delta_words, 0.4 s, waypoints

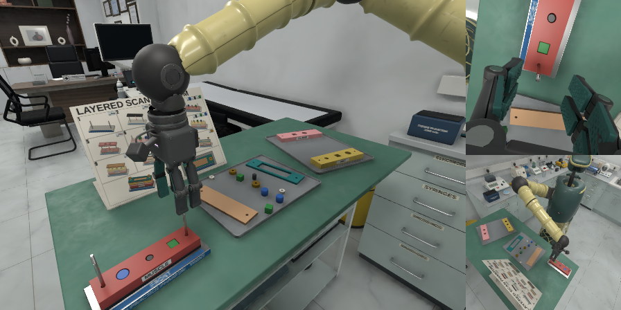R -115 281 396, -1 100 1, -67 -2 74, 60. Camera 431, -1 44 90, 100 2 0

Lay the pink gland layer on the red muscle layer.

R right 85 down 10 away 133 cw 5 open 8
